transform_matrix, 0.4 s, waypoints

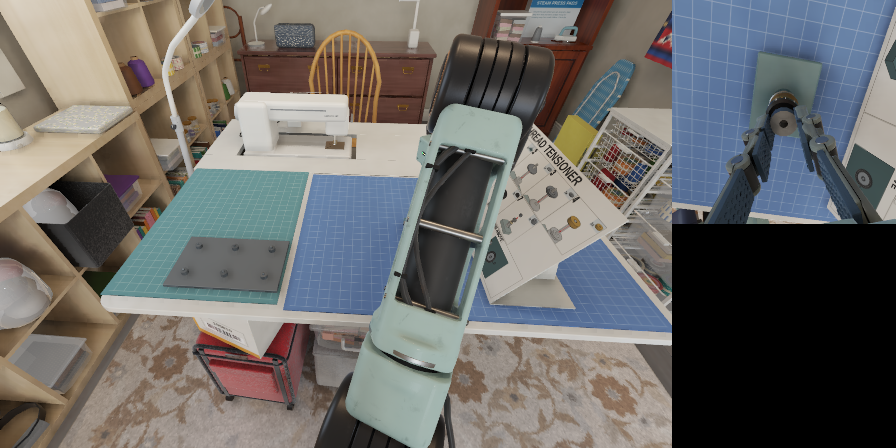R 347 -488 127, -1 0 -100, -27 -96 1, 25. Base. Camera -13 84 616, 60 -45 -66, -60 -80 0
matrix: 0.964 -0.266 -0.006 0.347 -0.266 -0.964 -0.005 -0.488 -0.005 0.006 -1.000 0.127; gripper: 0.025
base: 0.000 0.000 0.000

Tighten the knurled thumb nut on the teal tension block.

matrix: 0.992 0.129 -0.002 0.348 0.129 -0.991 -0.016 -0.488 -0.004 0.015 -1.000 0.130; gripper: 0.036
